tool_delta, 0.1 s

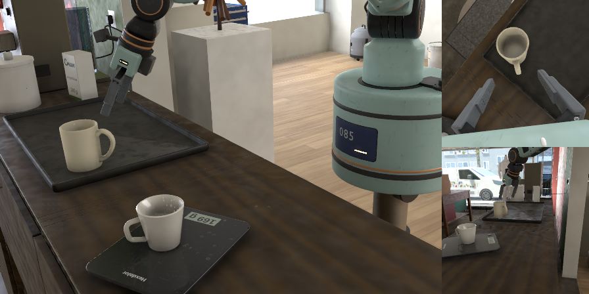R -238 287 1001, -46 89 6, 15 0 99, 80. Camera 437, -2 37 93, 100 6 0

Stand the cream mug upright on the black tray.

R500501496500500500500
